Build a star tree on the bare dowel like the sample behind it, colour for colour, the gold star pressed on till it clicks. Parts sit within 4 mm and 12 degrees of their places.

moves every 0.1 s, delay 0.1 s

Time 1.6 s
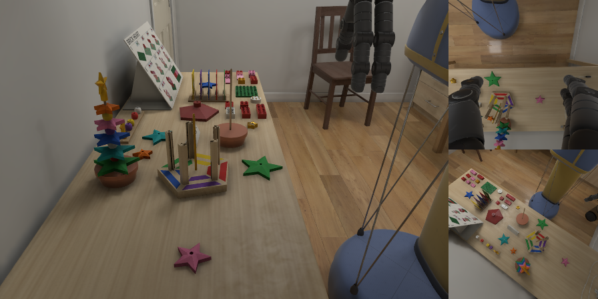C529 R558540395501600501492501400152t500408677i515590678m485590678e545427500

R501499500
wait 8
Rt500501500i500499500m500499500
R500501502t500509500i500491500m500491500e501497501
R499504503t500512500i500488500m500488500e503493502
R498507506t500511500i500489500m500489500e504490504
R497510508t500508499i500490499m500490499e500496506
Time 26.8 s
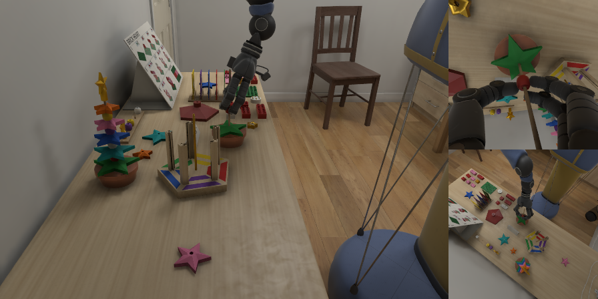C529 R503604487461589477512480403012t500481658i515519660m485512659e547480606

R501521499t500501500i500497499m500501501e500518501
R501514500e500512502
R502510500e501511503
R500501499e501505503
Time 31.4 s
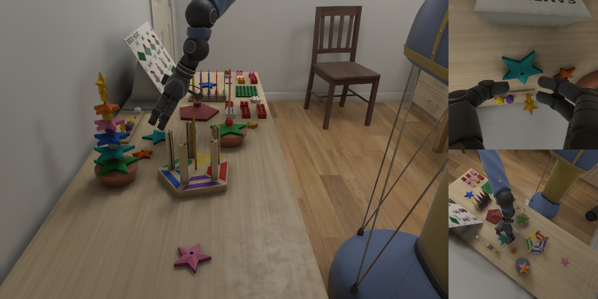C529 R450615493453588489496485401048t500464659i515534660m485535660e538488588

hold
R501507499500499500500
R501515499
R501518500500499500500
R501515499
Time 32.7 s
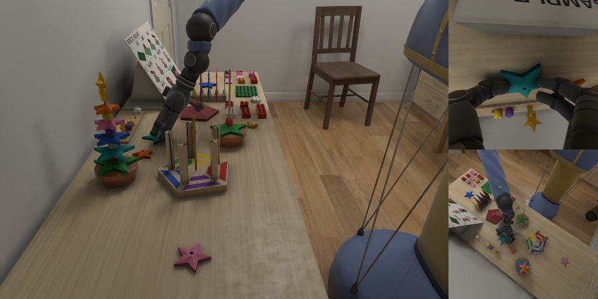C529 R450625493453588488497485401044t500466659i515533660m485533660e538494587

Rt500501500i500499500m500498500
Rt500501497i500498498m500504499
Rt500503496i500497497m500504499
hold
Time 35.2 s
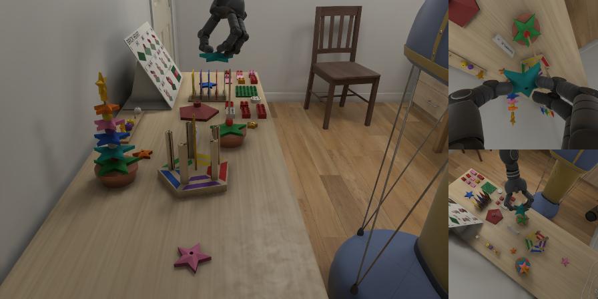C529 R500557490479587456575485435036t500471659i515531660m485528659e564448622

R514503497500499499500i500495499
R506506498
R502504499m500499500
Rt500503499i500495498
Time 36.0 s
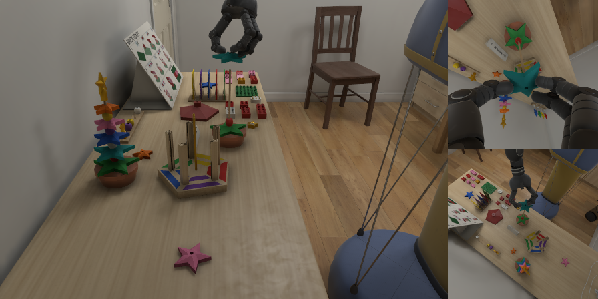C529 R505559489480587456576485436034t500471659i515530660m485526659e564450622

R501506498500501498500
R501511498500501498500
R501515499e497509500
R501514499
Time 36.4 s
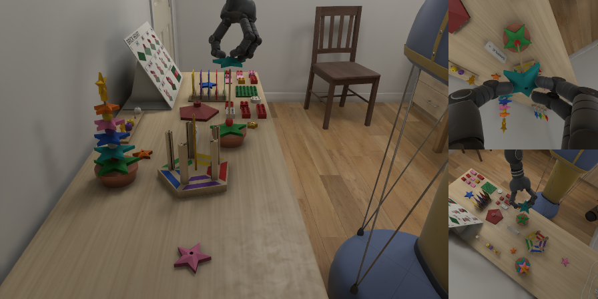C529 R505564489482588456575483436034t500471659i515530660m485526659e562452622

R501512499
R501515499
R501521499
R501525499e495518499
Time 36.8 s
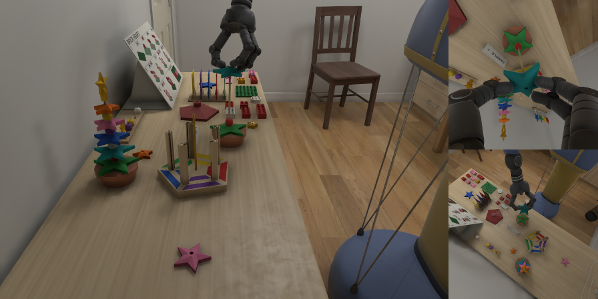C529 R506570489482588456575483436034t500471659i515530660m485526659e561455621

R501527499e495517499
R500528499e495519499
R501528499i500495498e496519500
R501527499
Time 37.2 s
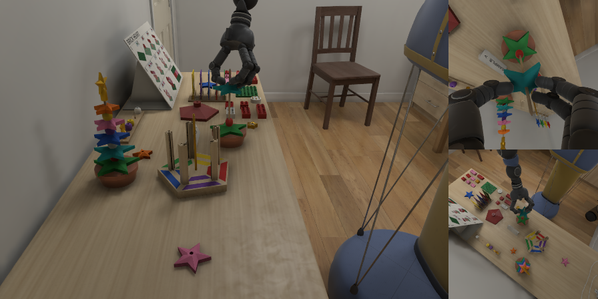C529 R506585489482588456575483436034t500471659i515530660m485526659e558465620

R501527499t500501499i500496499m500501500
R501528500
R501528500e497520500
R501524499e497515499
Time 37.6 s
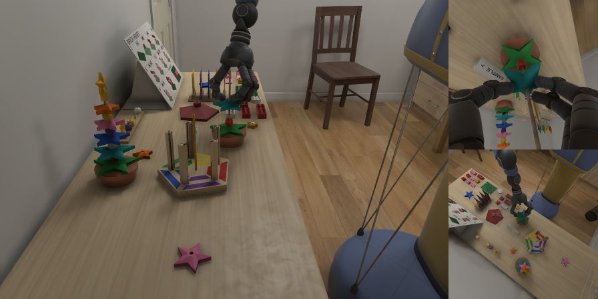C529 R506596489482588456575483436034t500471658i515530661m485527659e556471619

R500520499
R500514499
R501508500
R501503500
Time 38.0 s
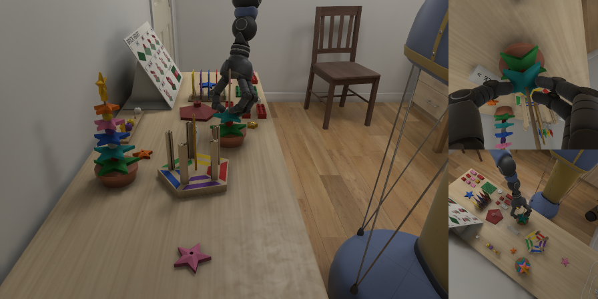C529 R506604489482588456575483436035t500471658i515530661m485527659e555477618

hold
Ri500495498
Rt500502499m500499500
Ri500496498
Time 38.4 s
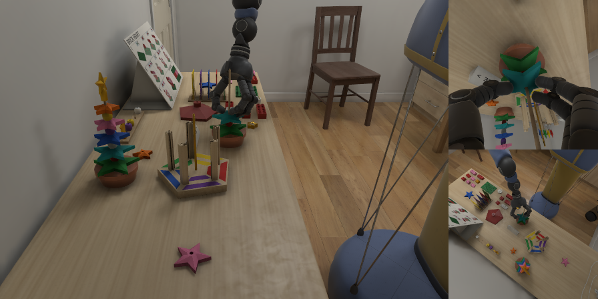C529 R506605489482588456575483436035t500471658i515530661m485527659e555478618

R501499499t500501500i500499500m500499500
Rt500499500i500501500m500501500
Rt500498500i500502500m500503500
Rt500496500i500504500m500505500
Rt500495500i500505501m500506500
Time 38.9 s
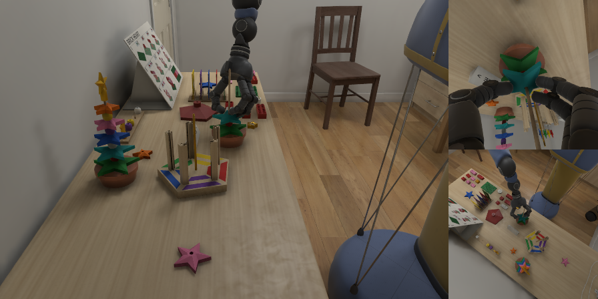C529 R506605489482588456575483436037t500470659i515531661m485528659e555478618

Rt500495500i500503500m500505501
Ri500501499
Rm500502501
Rm500502500
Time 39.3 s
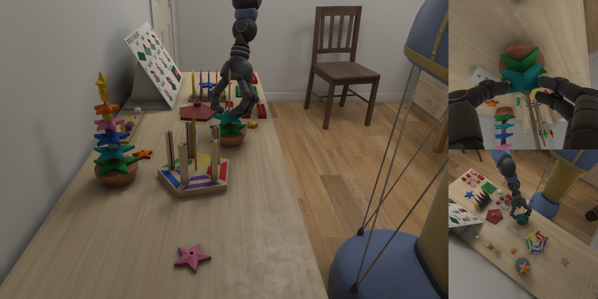C529 R506605489482588456575483436047t500464659i515535660m485534660e555478618

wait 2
R501489499
R501478498500501500500
R500466495500504500500e503480502
R498458491500508500500e501474497
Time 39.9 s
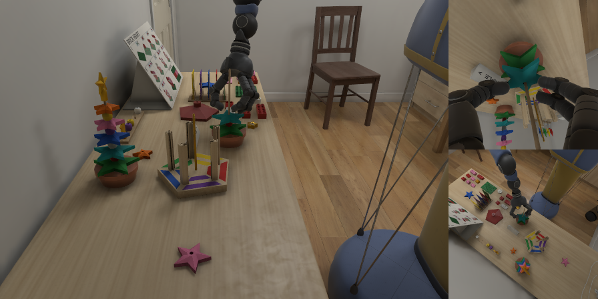C529 R506599489481588456574483435048t500464659i515535660m485535660e556473619

R494457486500513500500
R488463484500517500500
R481472488500518499500
R475482494500518499500t500503500i500496500m500496500e490487482
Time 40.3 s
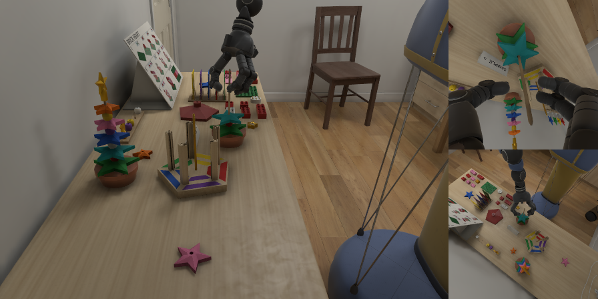C529 R501582484472588460558482421048t500464659i515535660m485535660e553464613

R471490501500518500500t500506500i500493500m500493500
R469496506501518500500t500501500i500499500m500498500
R470501510500518500500t500504500i500498500m500498500
R471503512500519500500t500505500i500495500m500495500
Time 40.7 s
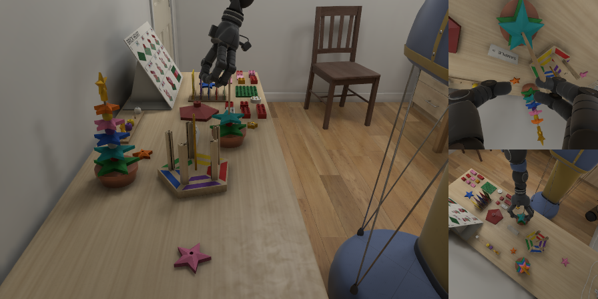C529 R487579485464588470534482408040t500468659i515531660m485530660e550462607

R473505514500519500500t500505500i500495500m500495500e493503489
R473505515500518500500t500504500i500495500m500495500
R473506517501518500500i500497500m500497500
R474507518501519500500t500499500i500499500m500499500
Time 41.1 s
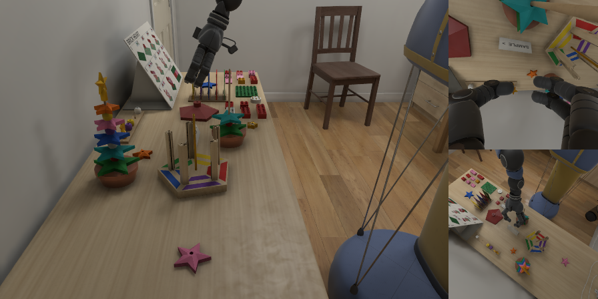C529 R474582492458588481506481402030t500473659i515526660m485525660e547463602

R475507518500519501500t500501500i500499500m500499500
R475508518500519501500t500500499i500499500m500499500e492506487
R475508518500518500500t500502498i500497499m500497499
R476507518500518500500t500501500i500499500m500499500
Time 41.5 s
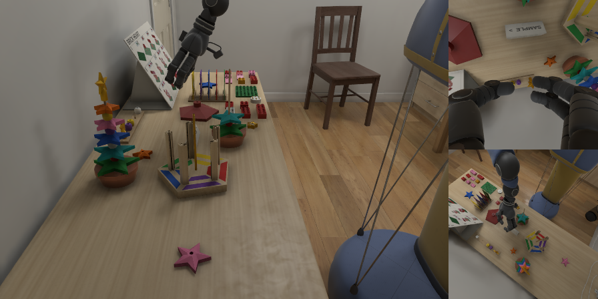C529 R462586501454589493478481404028t500473658i515524660m485524660e543466597

R477508520500519500500
R476509520501519500500
R476510520501518500500i500501500m500501500e491511483
R477509520500518501500e491510483
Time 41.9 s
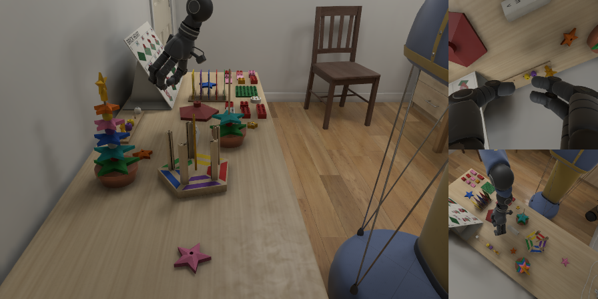C529 R453590509455589505454481413026t500474658i515523660m485523660e541470593

R478508520500519501500
R478509520500519500500
R477510520500518500500
R477510521500518501500
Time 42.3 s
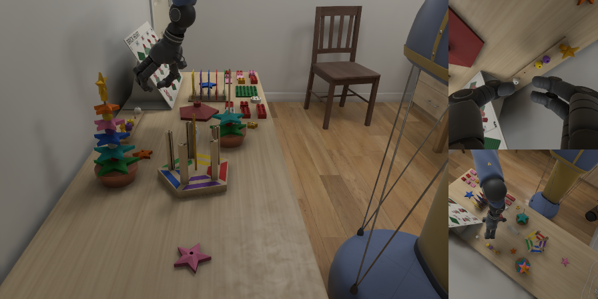C529 R441595520459589518429481432027t500474659i515524660m485524660e536476584

R478511521501518501500
R477512521501518501500
R475515523500518501500e490521472
R474519526500516500500e491523471
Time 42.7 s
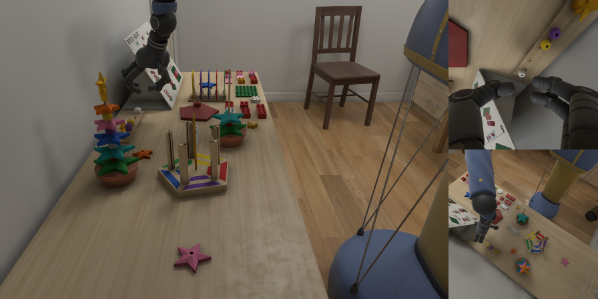C529 R431600529464589528415481451027t500474659i515524660m485524660e534482577

R479521521500510501500e494524475
R486522515501505501500
R493516508501502501500
R499514501
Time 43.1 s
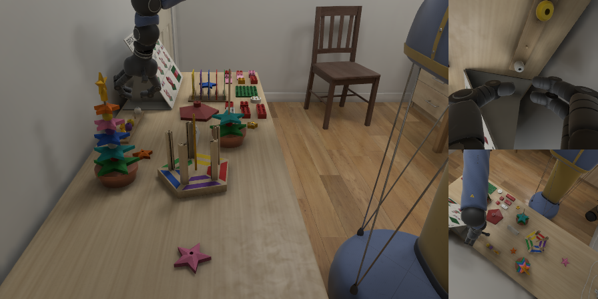C529 R421611540470589534407481468027t500474659i515524660m485524660e531492566

R501505499
hold
R501498499
hold
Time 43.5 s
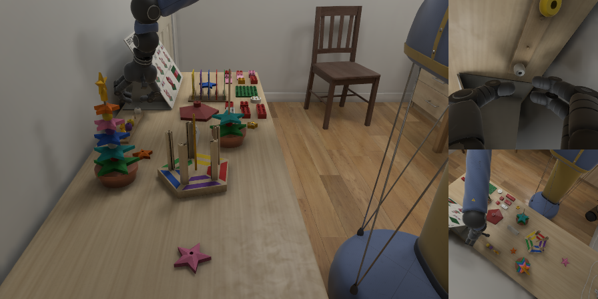C529 R421614540470589534407481467027t500474659i515524660m485524660e531493566

R501500499
R501507499
R502514500
R502516500
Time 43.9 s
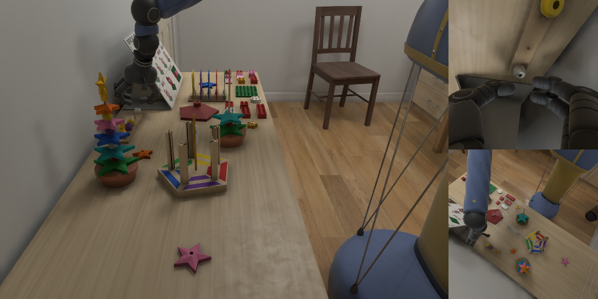C529 R421617540470589534407481467027t500474659i515524660m485524660e531495565

R501515499t500504500i500496500m500496500
R501511499t500507500i500493500m500493500
R501506499500500501500t500502499i500499500m500499500
Rt500501500i500498500m500498500
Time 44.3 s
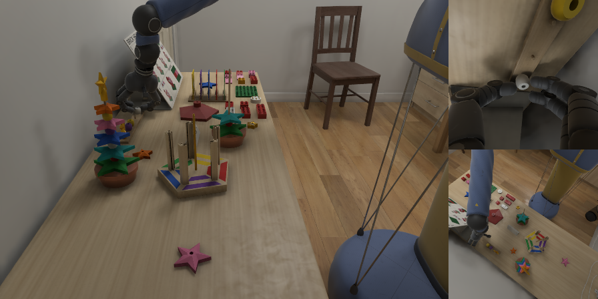C529 R421623540469589534407480467018t500479659i515520660m485519660e531499564

Rt500498500i500495500m500496500
R501499500i500495500
Ri500495500m500495500
Rt500501500i500501500m500501500
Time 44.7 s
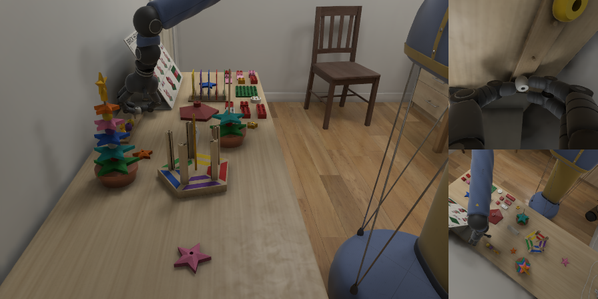C529 R421623540469589534408480467017t500477658i515517660m485516660e531500565

Rt500503499i500499499m500500499
Rt500504499
Ri500498499
R501496499m500499500
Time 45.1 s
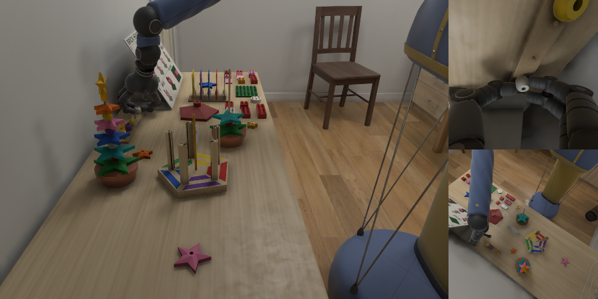C529 R421624540469589534408480467015t500479658i515517660m485516659e531500565

R501489499t500502500
R502480498
R508470494500498500500
R515464487500495500500
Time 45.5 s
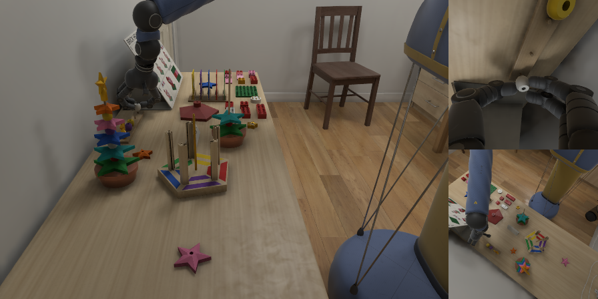C529 R423616539468589533408480466015t500479659i515517660m485515659e532495568

R523464481500490500500
R528466478500485499500t500502499
R531469478500483499500i500497499e509475528
R533473478500482499500e510477527
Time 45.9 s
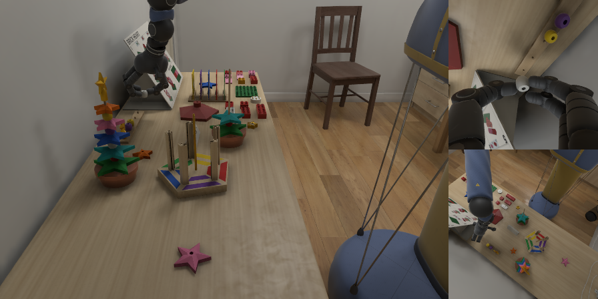C529 R434601530462589526417480448015t500479659i515517660m485515659e535482581

R535475477500482499500t500503498m500499500e511480526
R535476478500482499500i500496499e511481524
R536477478500482499500
R537478478500482499500t500504499i500495499m500499500
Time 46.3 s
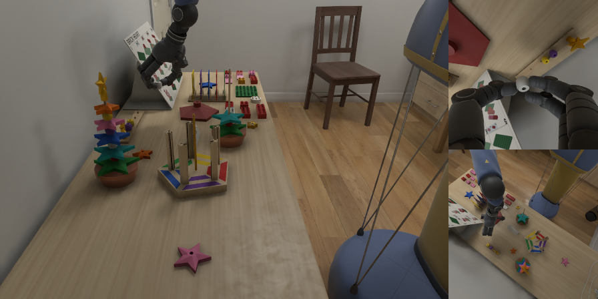C529 R449591521456589515434480427014t500479658i515517660m485515659e540473593

R537479478500482499500m500499500
R537480479500482499500e512489521
R536479478500482499500e512487519
R536479477499481499500e512488518
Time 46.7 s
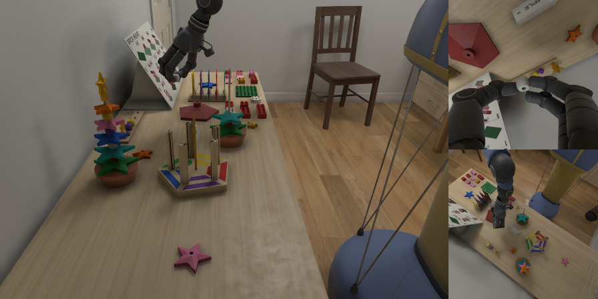C529 R465582512454589503456480412013t500480659i515517661m485514659e546466602

R537481478500481499500e512490518
R537480478500482499500e511491516
R536480477500482499500e511491515
R535479476500481499500e510492513
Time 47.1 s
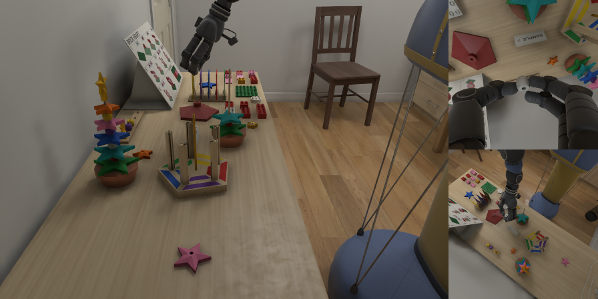C529 R480574503455589490482480404013t500480659i515517661m485514659e551461608

R536479475500482499500e509492512
R536479475500483499500e508492510
R534480475500485499500e505491504
R532482476500489499500e502491500
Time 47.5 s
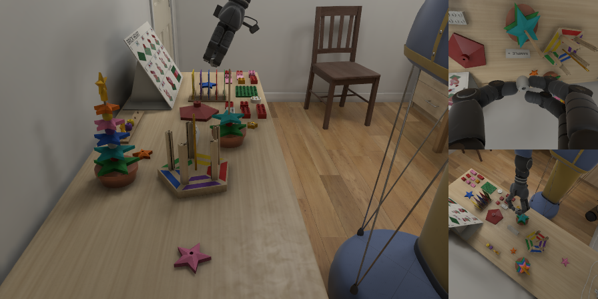C529 R496565492459589480507481402013t500480659i515517661m485514659e553456611

R525488480500494499500e499494497
R517494486t500503498e498497496
R509501493i500496498e499503500
R504505497t500502499m500501501e500506504
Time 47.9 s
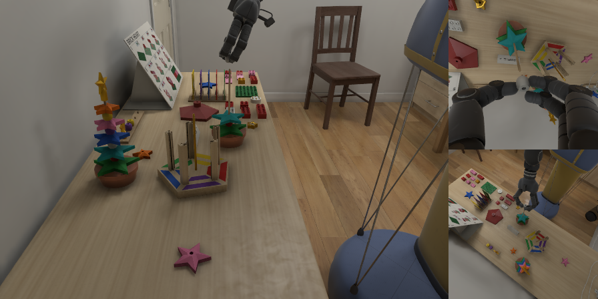C529 R504562486461589478512481403013t500480659i515517661m485514659e552453608

R502504499
Ri500497499
R501499498
hold
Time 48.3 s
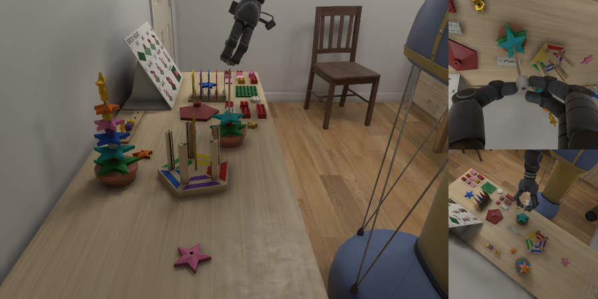C529 R504564486461589477512480403014t500480659i515517661m485514660e552454608

hold
hold
R500501501500500501500
R499505502
R499508501
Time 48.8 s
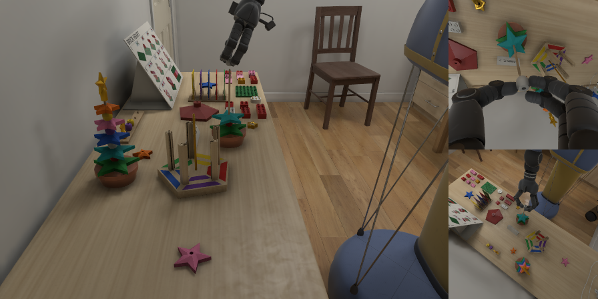C529 R503565487460589477512480403014t500480659i515517661m485514660e552455608

R500509500
R501512499
R501516499
R501521499e498516503
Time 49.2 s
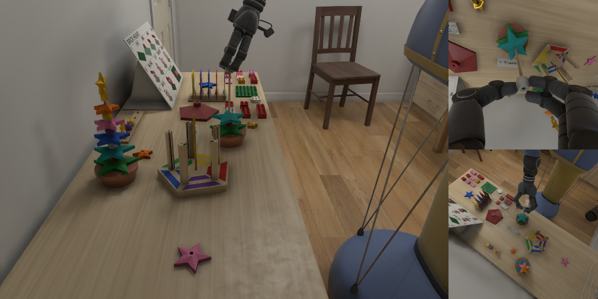C529 R503571487460589477512480403014t500480659i515517661m485514660e551460608

R501525499e497518501
R501527499e497520501
R501526499e498522503
R501526499e498522502
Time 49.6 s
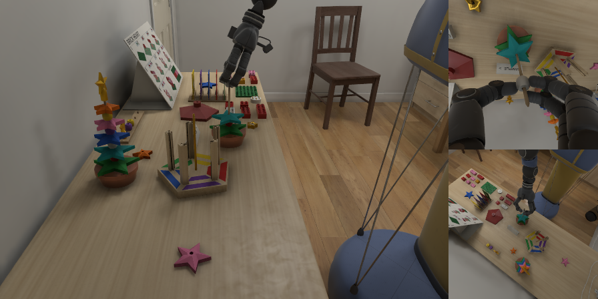C529 R503583487460589477512481403014t500480659i515517661m485514660e549468608

R501526499e498521501
R501526499e499522502
R500525499e499522502
R501523499e499520501
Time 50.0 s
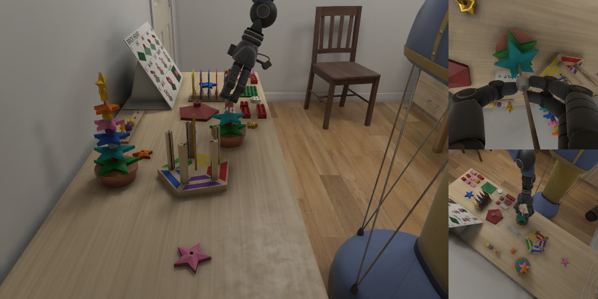C529 R503595487460589477512481403014t500480659i515517661m485514660e548476607

R501518499e500514501
R501513499
R500506499
R501503499
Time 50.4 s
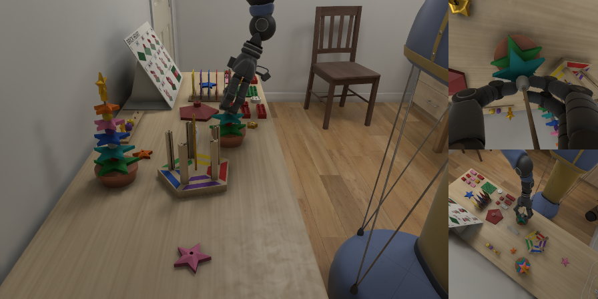C529 R503601487460589477512480403014t500480659i515517661m485514660e547480607

hold
hold
hold
Rt500501499i500498499
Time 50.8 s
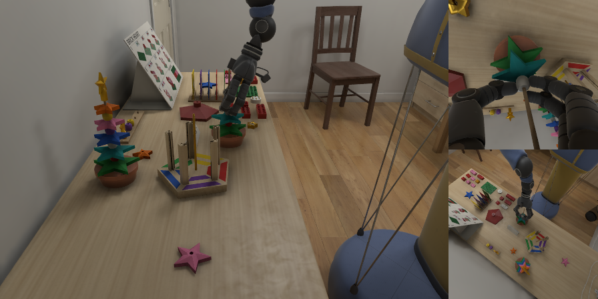C529 R503602487460589477512480403014t500480659i515517661m485514660e547481607

Rt500499500i500499500
Rt500498500i500502500m500502500
Rt500497500i500503500m500503500
Rt500496500i500504500m500505500
Rt500496500i500505500m500507500
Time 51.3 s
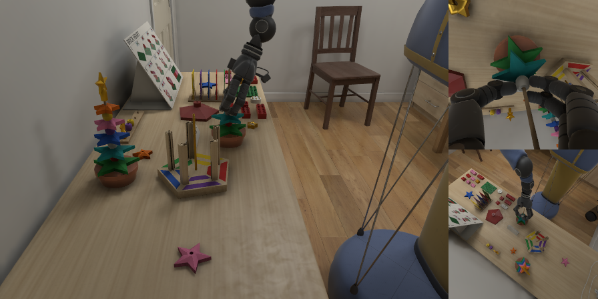C529 R503602487460589477512480403018t500477659i515519661m485516660e547481607

Rt500499499
Ri500502499
hold
hold
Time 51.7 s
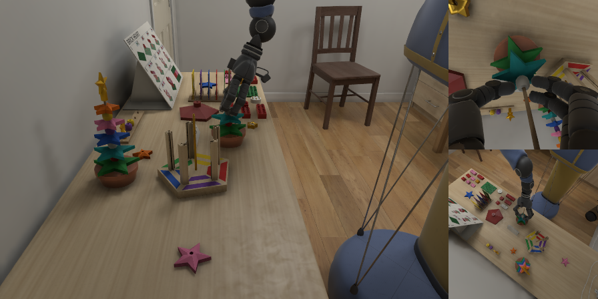C529 R503602487460589477512480403025t500475658i515523660m485523660e547481607

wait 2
R502493499t500492500i500508500m500509500
R505488499t500491501i500509500
R514488500m500508500
R524491503500499500500t500497500
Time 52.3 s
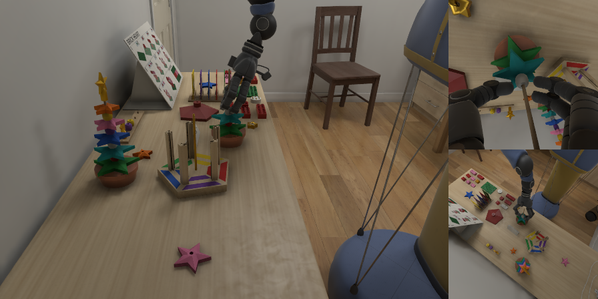C529 R505599487460589477512480403039t500468659i515530660m485530660e548479608

R532491512e512494518
R536490522500498500500
R533489533501497500500
R527490541501496500500e539498549
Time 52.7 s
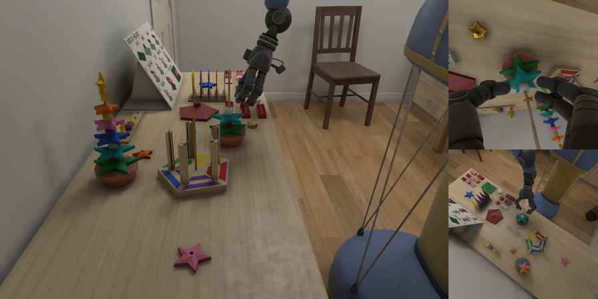C529 R518595495460589476514480403043t500467658i515532660m485532660e556476619

R518490547500495500500e548497555
R510490550500495500500
R503491551501495500500
R499493551501495500500e556503546
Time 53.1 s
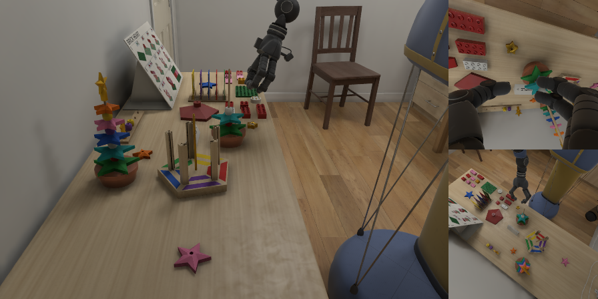C529 R525591516462588474521481404043t500467658i515532660m485532660e578476642

R495494550500495501500e556503541
R492495551500495501500e554503535
R489496551500496500500e551504530
R486496551501496501500e545505524
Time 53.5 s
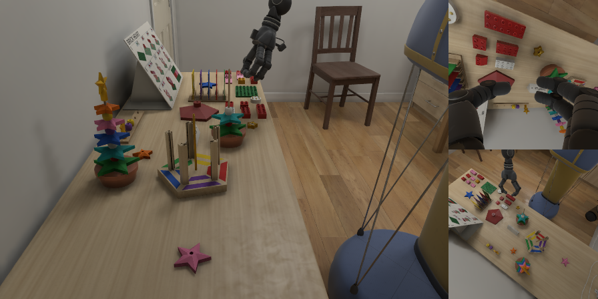C529 R522589539463588471529481406043t500467658i515532660m485532660e601476658

R485498550501495501500e542504521
R484500549500495501500e536505516
R483500549500496501500e530505512
R483502549501496500500e523505509
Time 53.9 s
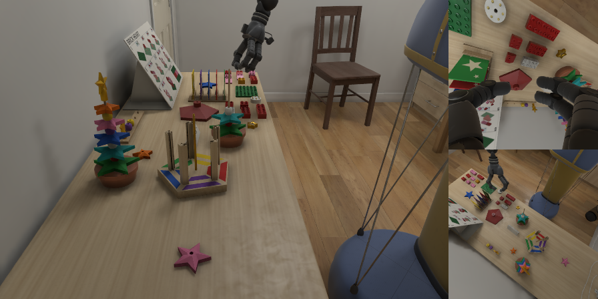C529 R515589562464588468536481409043t500467658i515532660m485532660e617478665

R481503548501496500500e516502506
R480505547501496501500
R479507547501495501500
R479508547501495501500
